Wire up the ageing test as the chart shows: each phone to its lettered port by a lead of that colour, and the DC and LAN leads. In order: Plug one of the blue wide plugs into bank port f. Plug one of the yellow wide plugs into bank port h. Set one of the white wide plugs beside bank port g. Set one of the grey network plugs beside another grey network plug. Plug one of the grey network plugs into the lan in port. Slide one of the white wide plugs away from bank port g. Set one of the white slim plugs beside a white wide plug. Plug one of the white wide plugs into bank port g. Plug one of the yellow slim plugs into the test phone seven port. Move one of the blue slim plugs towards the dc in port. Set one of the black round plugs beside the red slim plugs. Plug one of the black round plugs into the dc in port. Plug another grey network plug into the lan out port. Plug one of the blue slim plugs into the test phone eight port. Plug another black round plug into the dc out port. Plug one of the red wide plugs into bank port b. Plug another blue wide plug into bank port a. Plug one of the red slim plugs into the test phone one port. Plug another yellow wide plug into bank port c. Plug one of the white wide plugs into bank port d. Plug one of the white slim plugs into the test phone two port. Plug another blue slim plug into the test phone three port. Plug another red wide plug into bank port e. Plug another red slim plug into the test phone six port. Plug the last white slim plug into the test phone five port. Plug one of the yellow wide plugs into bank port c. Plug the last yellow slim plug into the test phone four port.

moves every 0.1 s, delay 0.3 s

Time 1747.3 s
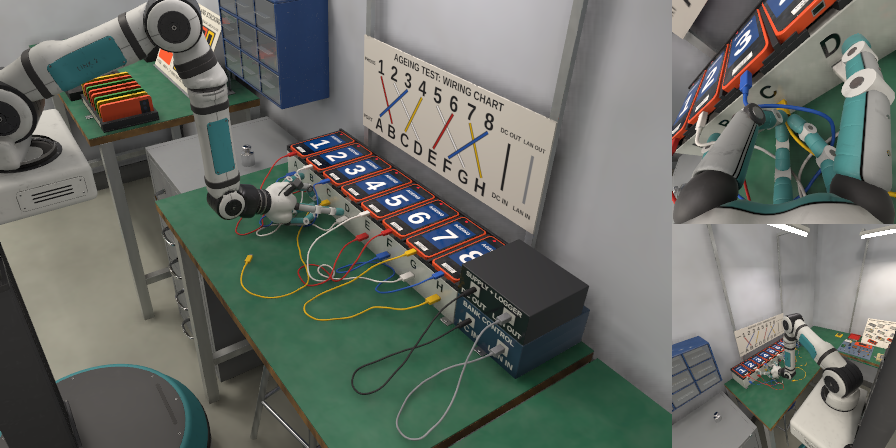C535 R488705568577537551467593483005t500492644i596469642m509508646r492508646l405469642e426581533

R494493496497499503500t500492500i502499498m504507500r497504500l495498496
R492491495495498503500t500495501m501502500r499501500
R493490495495498503500t500493500m503503499r498503500l498500499
R494492495496499502500r498503500
R496495497
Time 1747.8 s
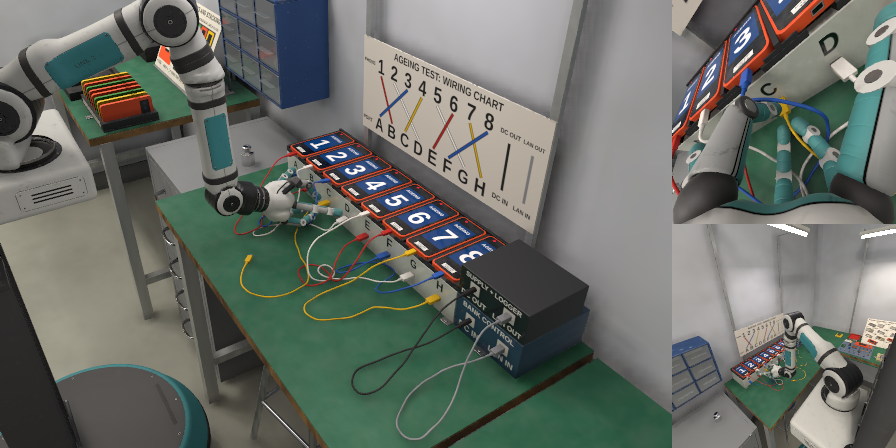C535 R486704567576541550464591480021t500481647i612464630m511516647r490514647l389464630e425577533

R499498499499500501500
Rt500501500
Rt500502500
R499498499t500502500
R496496497499500501500t500502500
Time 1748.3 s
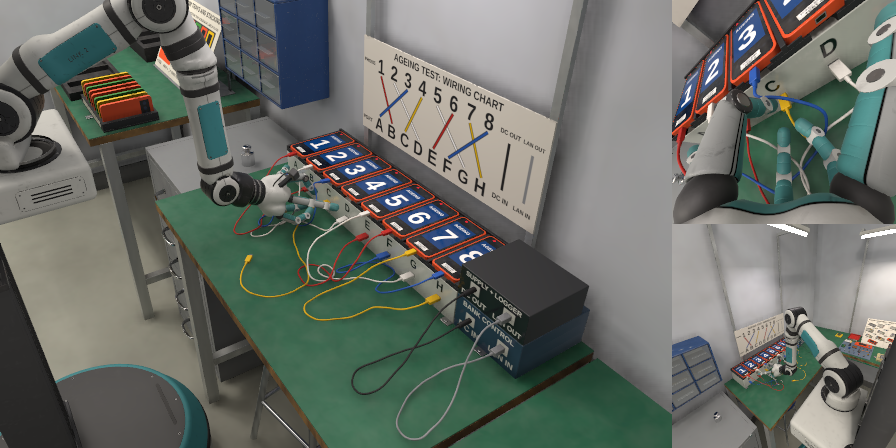C535 R484701566573547549461588474031t500474646i613463629m513518646r487518646l387464629e422571531

R493494494498499503500
R488490490496497506500m499499500
R483486486494496509500
R479483482492493510500
R477483479492490510500
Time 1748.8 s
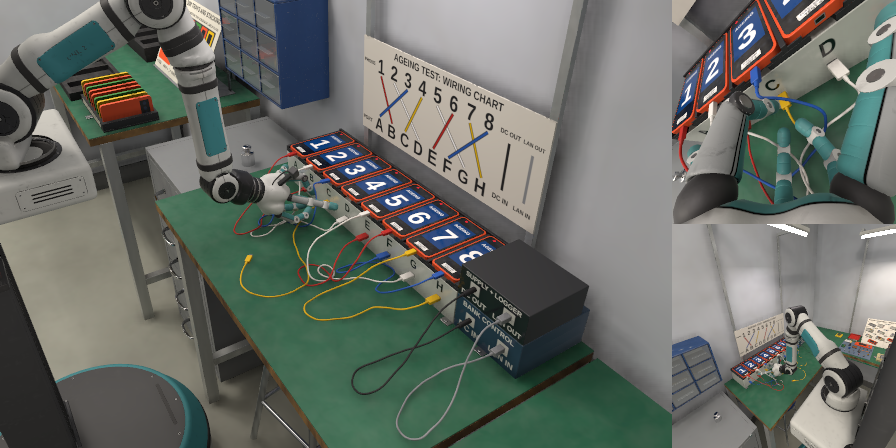C535 R482700565572549549459587472029t500477646i613463629m513518646r487518646l387464629e420569531

R477485476493488509500
R478488473493486507500
R478494470494484505500
R478500468495483504500
R478504467496482504500
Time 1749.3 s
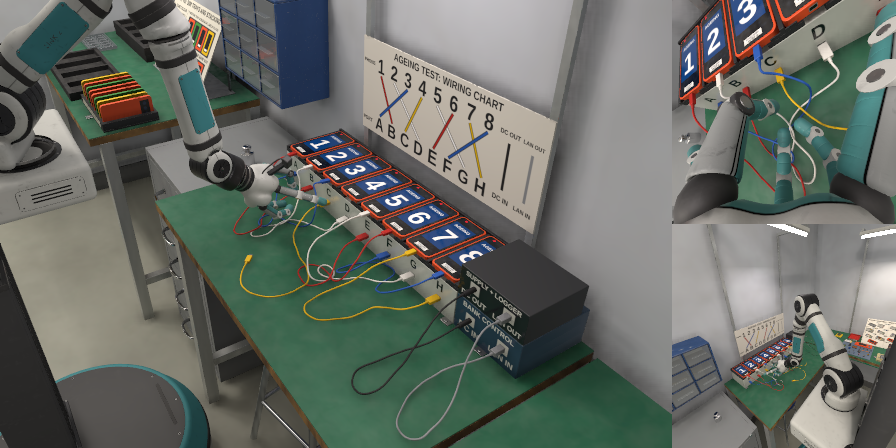C535 R471693555555566550451575455028t500478646i613463629m513518646r487518646l387464629e410553521

R479505467497482503500
R480507468497483503500
R482510471497484502500
R485513475498486502500
R488516478499488501500
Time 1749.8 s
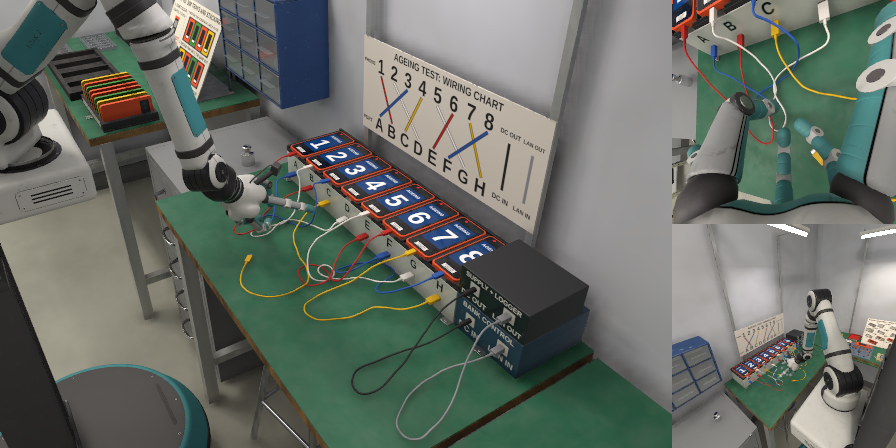C535 R459693539534574558464567435028t500478646i613463629m513518646r487518646l387464629e406550507

R490517481499490501500
R491515483499491500500
R493511487499493500500
R495507492499496500500
R498503496499498500500
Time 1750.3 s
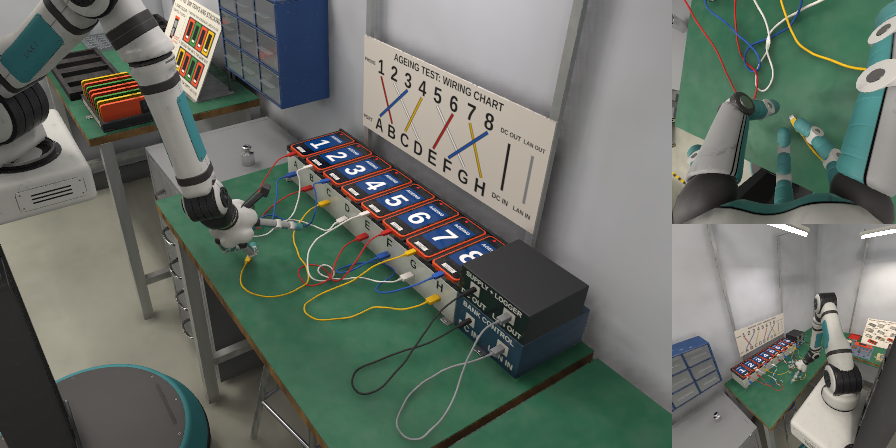C535 R451701525517577561479564426028t500478646i613463629m513518646r487518646l387464629e410556496

hold
hold
hold
hold
R499504500500501500500t500501500r500499500
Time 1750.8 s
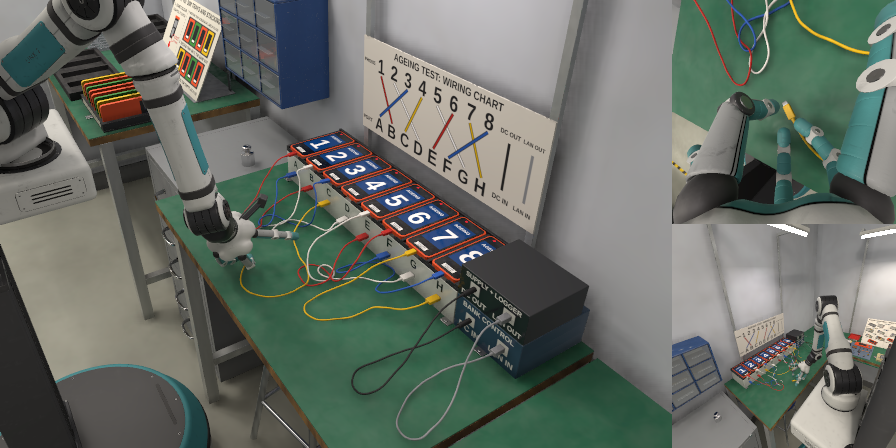C535 R449704521513578562485563424028t500478646i613463629m513518646r487518646l387464629e411559493

R499509501500502500500t500504498i497501503m498498499r502497498l502500502
R500510501500502500500t500499500i501500500m501501500r500501500l500499500
R500508501t500502499i499500501m499498499r501498499l501500501
R499507501t500499501i501500499m501500501r499501501l499500499
R499506501
R499504501t500503499i499500500m498498499r502498499l501501501
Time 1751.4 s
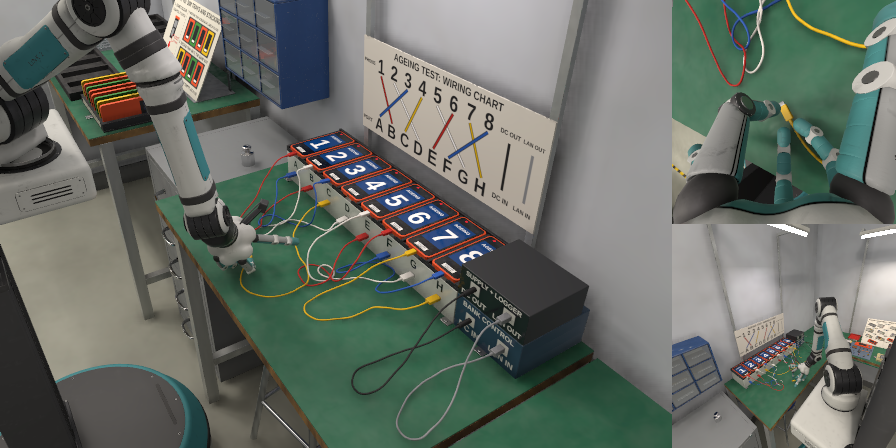C535 R450708522514578561483563424026t500479646i613463629m512517646r488517646l388463630e413561492

R500502501t500502500i502499498m499499500r501499500l499500499
R500502501t500501500r500501500
R499502500t500502499i502500498m499499500r501499500l499499499
R499502499t500504498i497501503m498498499r502498499l503501503
R499502499t500503499i494502505m499500500r501500500l506502505
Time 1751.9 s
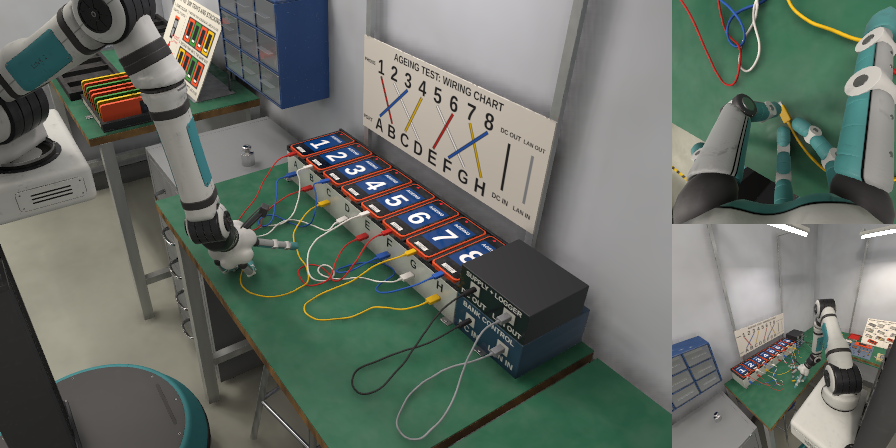C535 R450710522514578561483563424021t500481646i609464633m511514645r489514645l390465632e415564492

R499502499t500502499i495502504m498500500r502500500l506502505
R498502498i496501503m499501501r501502501l505502504
R498502498t500502499i495502503m499501500r501501500l505501503
Ri495502504r501502501l504501503
Ri494502504m499502501r501502501l505501503
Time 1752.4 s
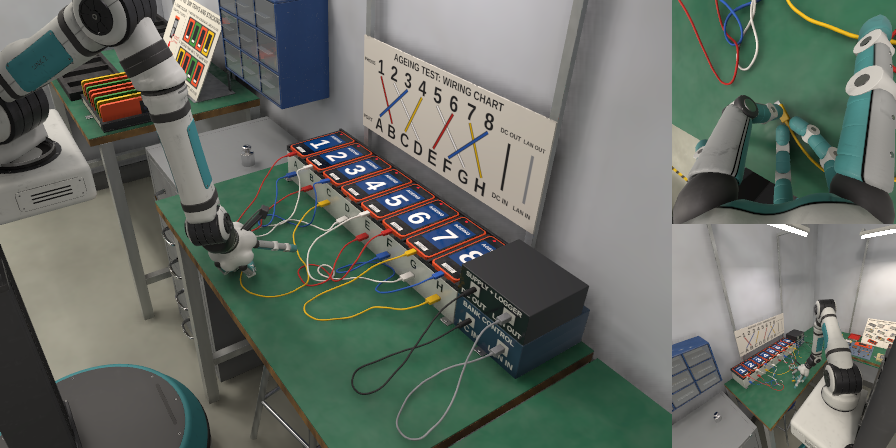C535 R450711522514578561483563424013t500484644i604466637m509510644r490511643l395466636e415564492

R499501500t500499501i495501503m500503502r500504502l505502503
Rt500500501i499500500m499502501r500503501l503501502
Rt500501500i499500501r501502501l503501502
Ri497501502m499502501l504501502
Ri497501502l502501501
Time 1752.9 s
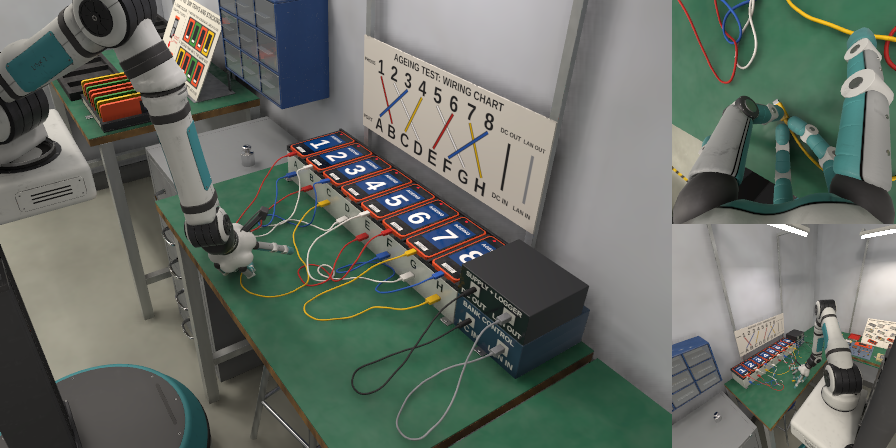C535 R449712521514578561483563424010t500485644i597469642m508509643r491509643l403468641e416565491

Rt500501500i501500499m499502501l502501501
Ri501500499l503501501
Ri499500500r501502501
Rt500501500m499502501l503501501
Ri497501502l503501501
Ri497501502m499501501
Ri497501501r501502501
Rt500501500i499500500
Ri499500500r501501501
Ri498501501r502501501
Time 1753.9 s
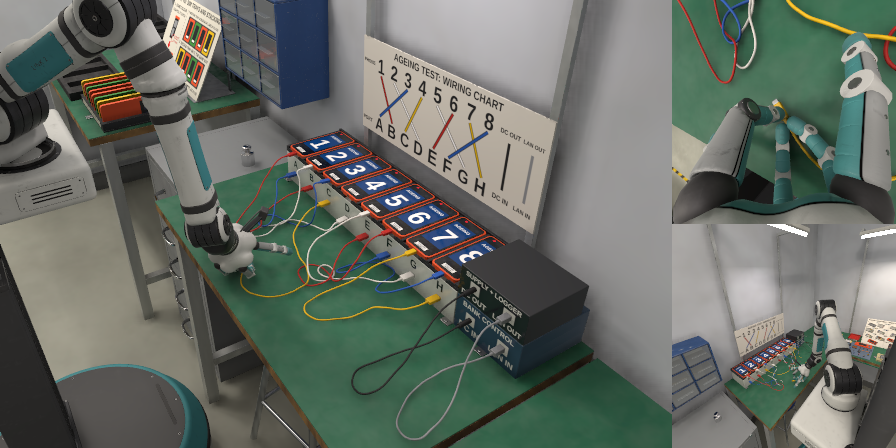C535 R450712521514578561483563424007t500488644i593470644m508508643r492508643l411471645e416565491

hold
Rt500501500m499501501
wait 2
Rm498500500r502501500
hold
Rt500501499
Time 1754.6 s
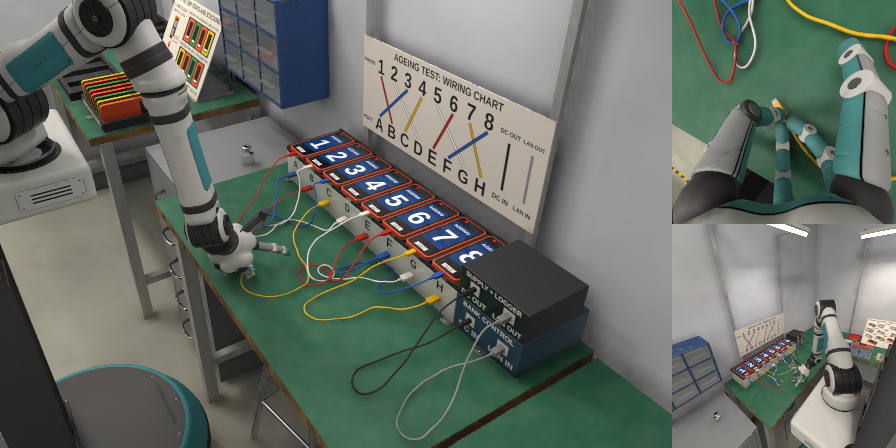C535 R450712521514578561483563424005t500490644i589471645m507507644r492508643l411471645e416565491

hold
Rt500501500
hold
hold
Rr502501500
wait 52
Rt500501499m498500500r503500500
hold
R499499500
R499497501r503500500
R499495501m497499499
R499494501m497499499
R499491501t500501500
R499488501r503499499
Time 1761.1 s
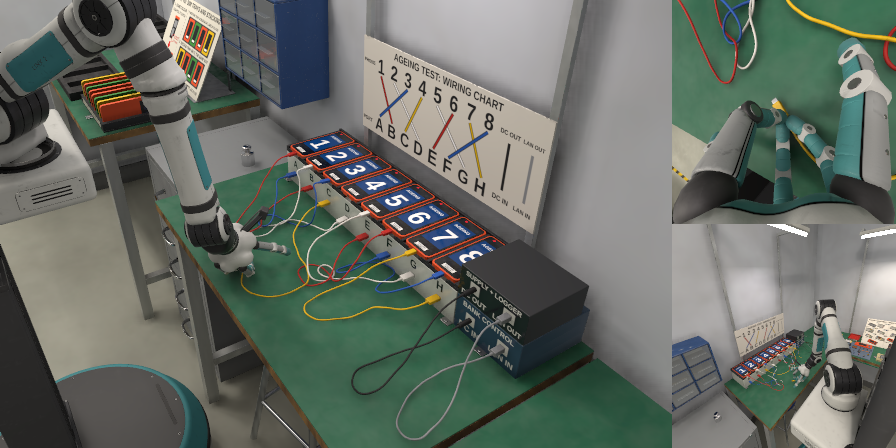C535 R450711521514578561483563424003t500492643i589471645m507507644r493507644l411471645e415564491

R499487501
R499489501
R499493501
hold
hold
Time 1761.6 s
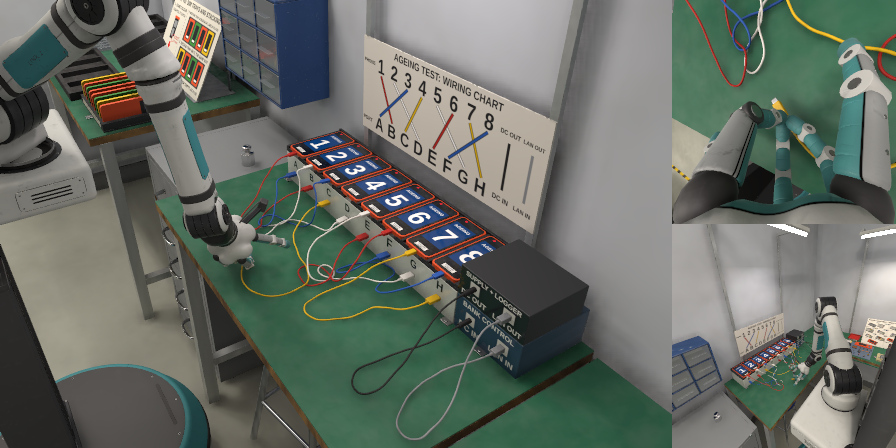C535 R449706522514578561483563424002t500493643i589471645m507507644r493507645l411471645e413561493

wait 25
R501498500501501500500
R502496501502503500500
R504492502503505500500
R507489503504507500500
R510487504504509500500
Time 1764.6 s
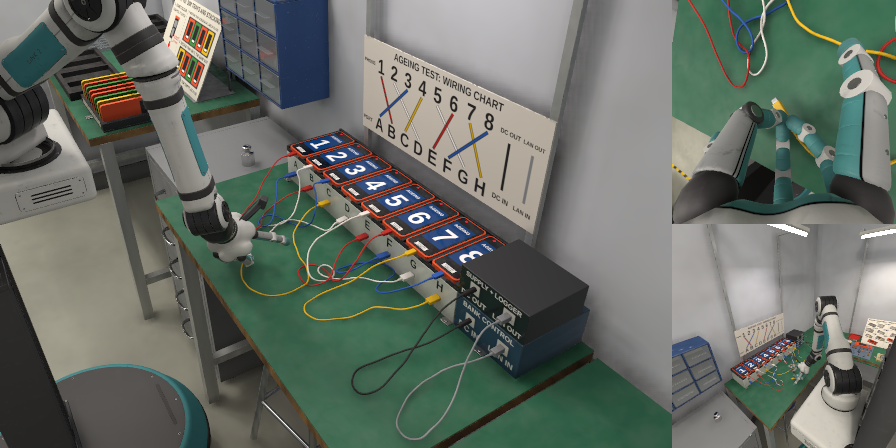C535 R450705522514578562483563424002t500493643i589471645m507507644r493507645l411471645e412559493

R511486505504510500500
R513485506504512499500
R514485508504513498500
R515485509504513498500
R516484509504514498500
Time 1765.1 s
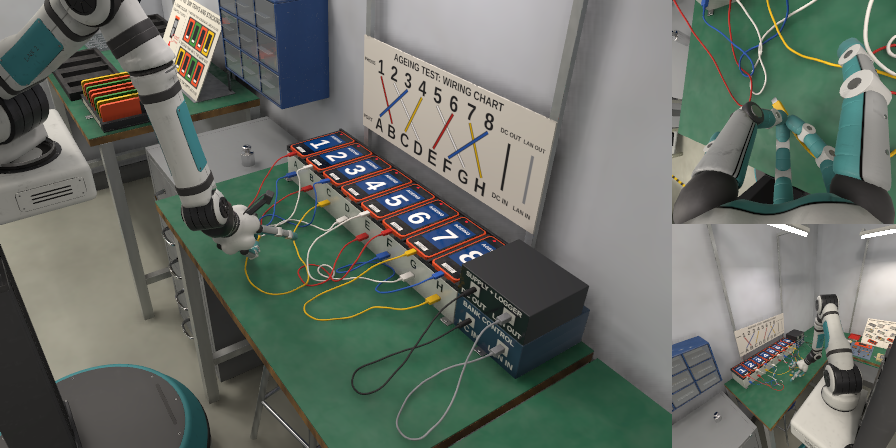C535 R455700524523574564472568432002t500493643i589471645m507507644r493507645l411471645e410557494

R516484509504514498500
R516485510503513497500m497499499
R517488511503513497500
R518491511504512497500t500501500
R520493511504511496500
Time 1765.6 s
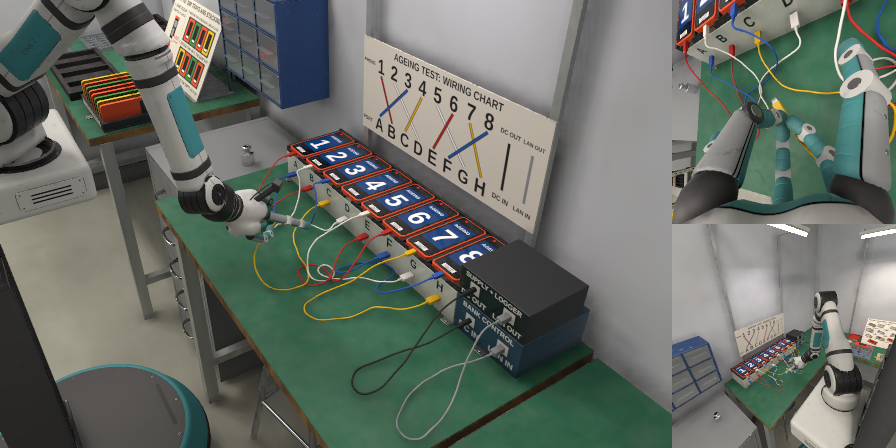C535 R464691528541568561459573446002t500493643i589471645m507507644r493507645l411471645e407552498

R520495512504511495500m497498498r503499498
R520495513504511495500m496498498r503498498
R519496512504510495500
R519497512504509495500
R518498511504508496500r503499499
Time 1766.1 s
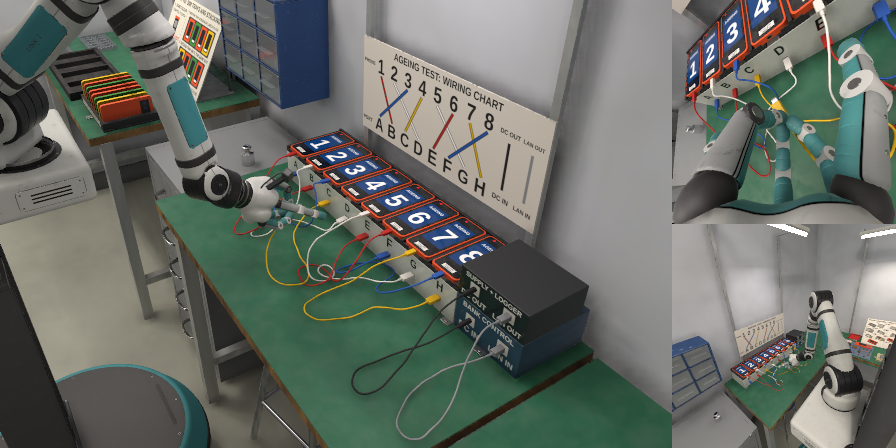C535 R475687535558561554453579461002t500493643i589471645m507507645r493507644l411471645e408552505

R516499510503506497500
R514501509502504497500
R513502508502502497500
R512503507502502497500
R513502507502501497500
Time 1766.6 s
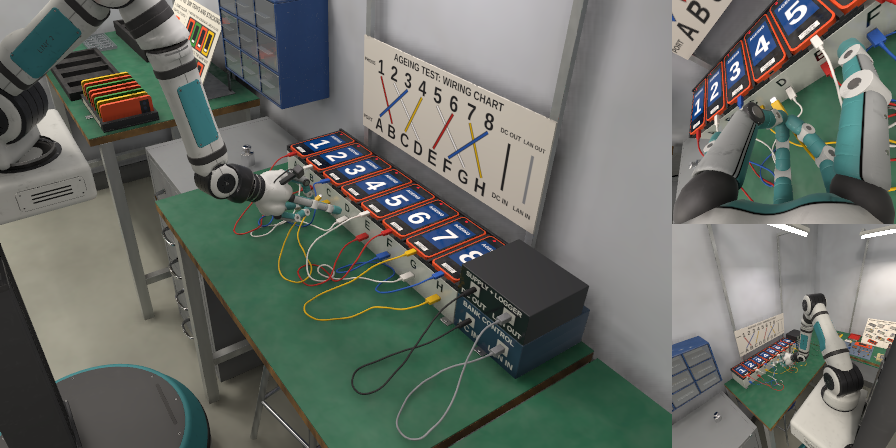C535 R486686541570553548454585474001t500493643i589471645m507506644r493506644l411471645e412555512

R512503507501501498500
R511502506501501498500
R510502506501501498500
R507501505501501498500
R504500503
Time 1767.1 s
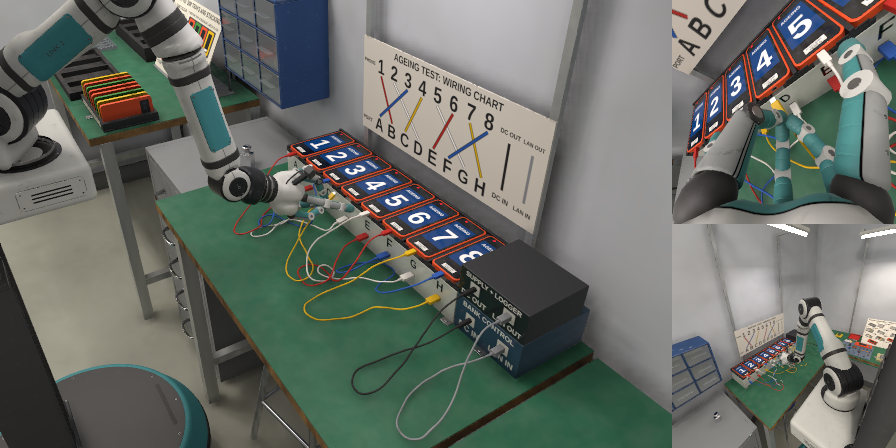C535 R494687545573548548457588478001t500493643i589471645m507506644r493506644l411471645e416560515

hold
hold
hold
hold
hold
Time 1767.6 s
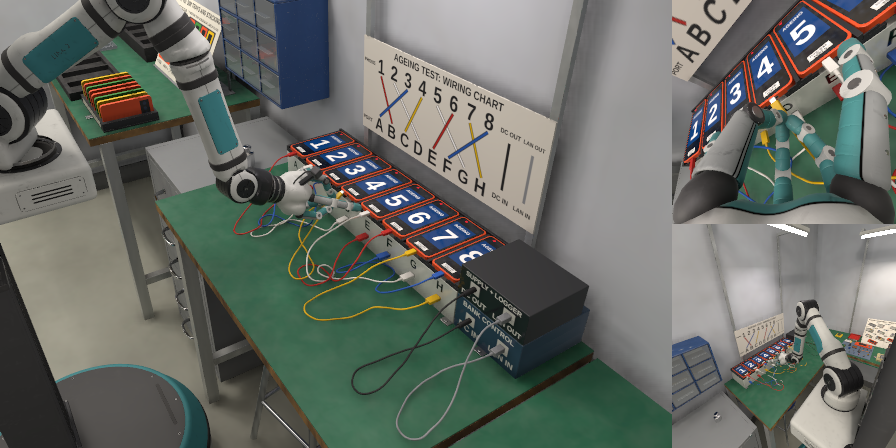C535 R497688547575546547459589479001t500493643i589471645m507506644r493506644l411471645e418563517

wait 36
R501501501
R502504503499501500500
R502506504497502500500
R502505504497502500500
R502504503498501500500
R501503501499501501500
R501502501499501501500
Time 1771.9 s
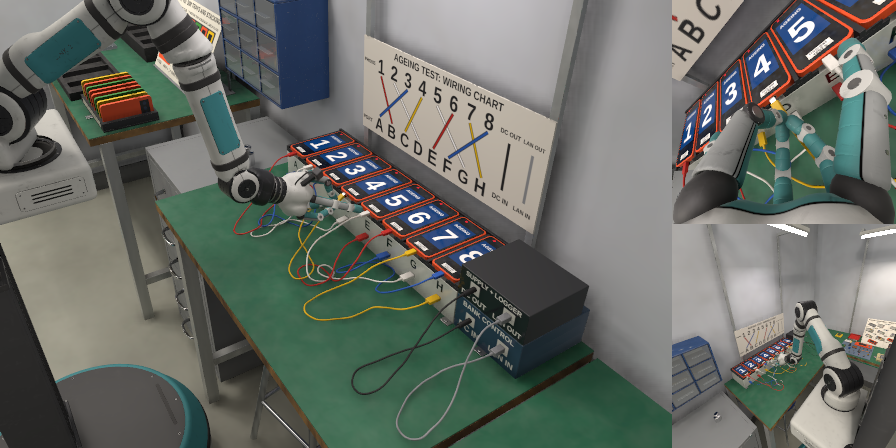C535 R498691548576547545458588478001t500493643i589471645m507506644r493506644l411471645e419564518

R500501501
R500501501
R500501500500500501500
hold
hold
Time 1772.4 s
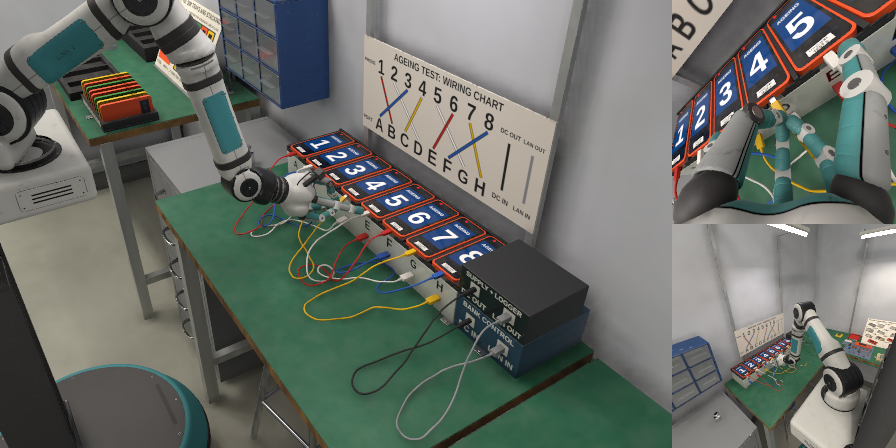C535 R499692549576549543457587477001t500493643i589471645m507506644r493506644l411471645e419565520

R499499500
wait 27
R499499500499500500500
hold
R499498501
hold
hold
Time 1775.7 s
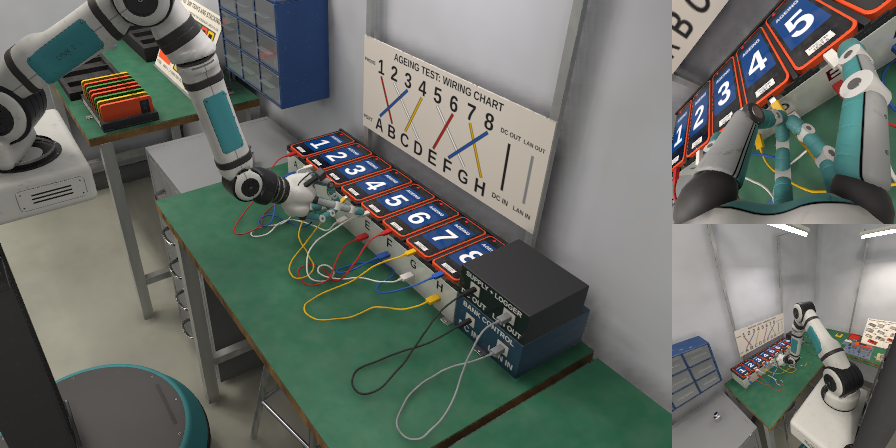C535 R499693550575550543456587476001t500493643i589471645m507506644r493506644l411471645e419565520

R500499500
R500500500
hold
hold
hold
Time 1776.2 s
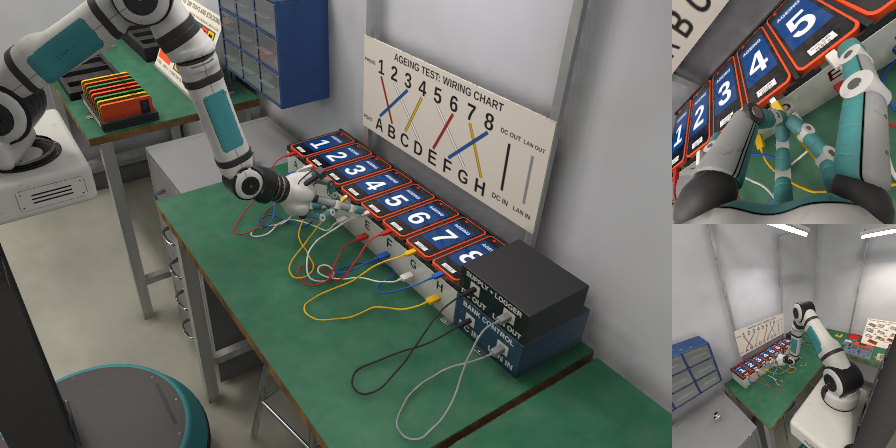C535 R500693550575550542456587476001t500493643i589471645m507506644r493506644l411471645e419565521

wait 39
R500499500
hold
hold
R499499501
R500499501
hold
hold
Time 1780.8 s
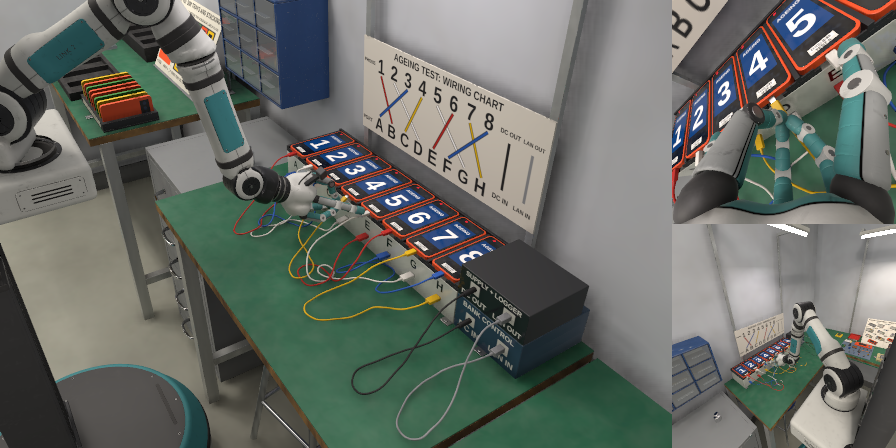C535 R500693550575550542456587476001t500493643i589471645m507506644r493506644l411471645e419565521

hold
R500499500
hold
hold
hold
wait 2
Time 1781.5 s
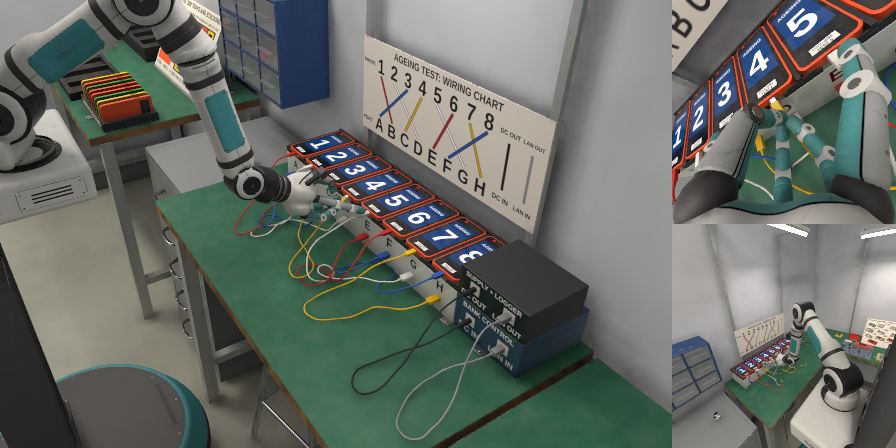C535 R500693551575550542456587476001t500493643i589471645m507506644r493507644l411471645e420565521

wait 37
R499497499498501502500
R499496499497501504500
R499496500496500505500
R500496501496500506500
R500496501496500506500
R500495500496500506500
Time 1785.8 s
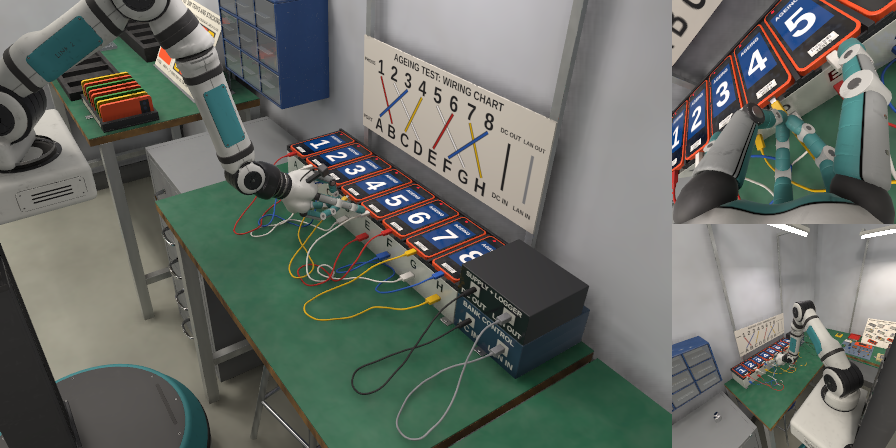C535 R500692550574554540453584474001t500493643i589471645m507506645r493507645l411471645e418563522

R500495500496501506500
R500496500497501505500
R500497500498500503500
R500499500
hold
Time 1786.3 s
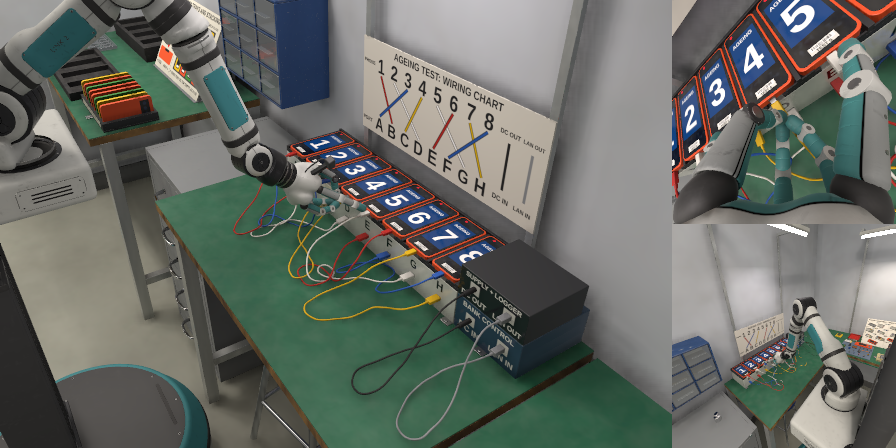C535 R500691551567565535443576468001t500493643i589471645m507506645r493507645l411471645e414559523

hold
hold
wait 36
R500498500500500502500
R500497500499500503500
R500496500498500504500
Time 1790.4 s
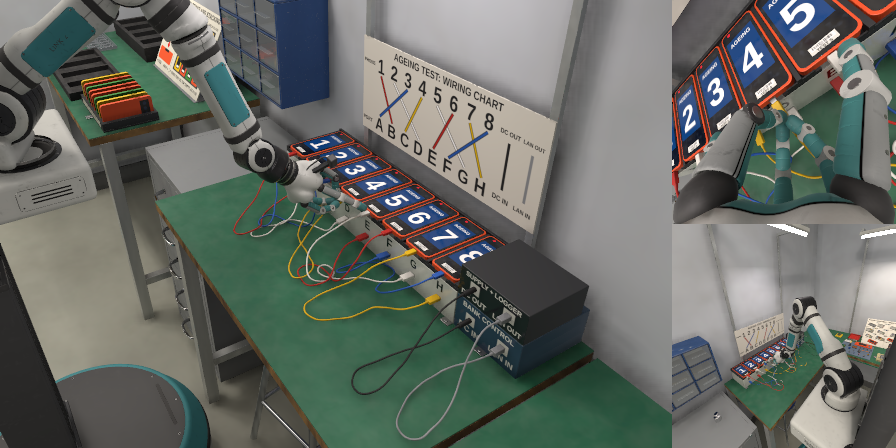C535 R500691551566567535442575467002t500493643i589471645m507507645r493507645l411471645e414558523

R501496500497500505500
R501496500497499505500
R501497501497499505500
R500497501497500505500
R501497501498500504500t500501500
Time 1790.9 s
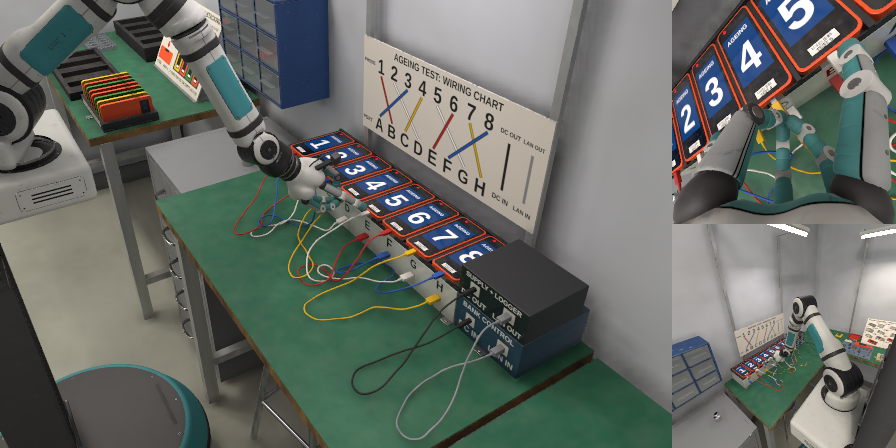C535 R500690551562572533437570465002t500493643i589471645m507507645r493507645l411471645e412556523

R501497500498500504500
R501497500498500503500
R500498500499500502500r504498498
Rr504497498
hold
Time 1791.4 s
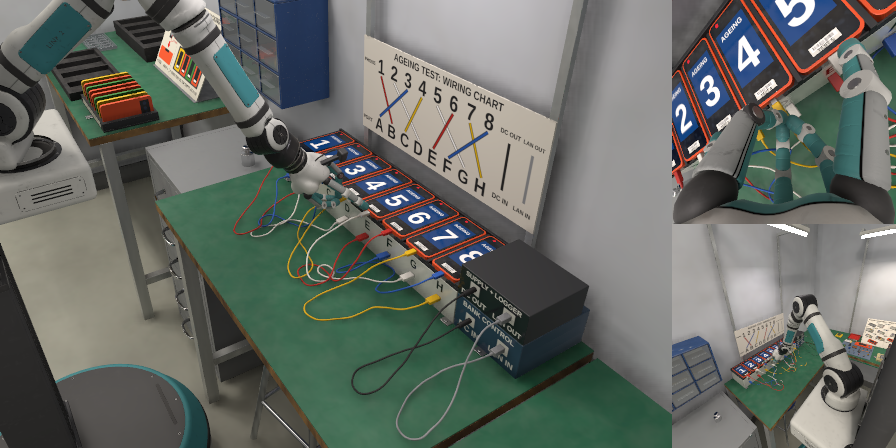C535 R501689551555578529432562461002t500494643i589471645m507507645r493507645l411471645e411555524

hold
hold
hold
hold
hold
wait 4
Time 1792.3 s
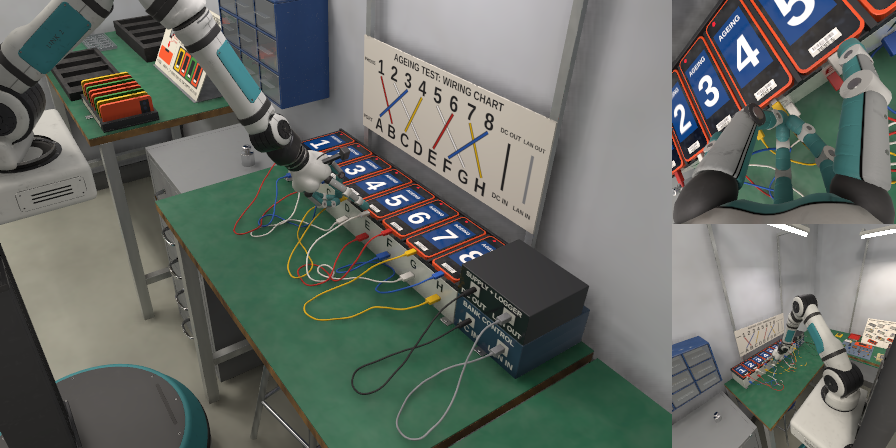C535 R501689551553580529431560461001t500494643i589471645m507507645r493507645l411471645e411555524

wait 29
R500498500
hold
hold
R501499500m496497498
R501499501
hold
hold
R501498500
